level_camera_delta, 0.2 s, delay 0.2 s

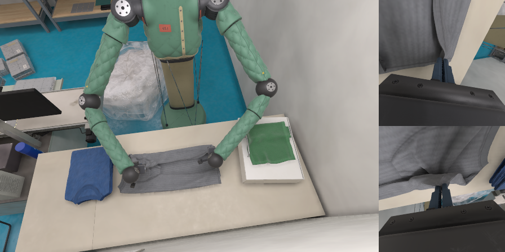R -352 1215 347, -5 87 49, -99 0 -10, 5. L 106 1252 443, -5 85 52, -9 -52 85, 3. Base. Camera 1313, -3 89 46, 100 3 0

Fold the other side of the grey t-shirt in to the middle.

R502540473517500502498 L502523485515500502501 B500500500
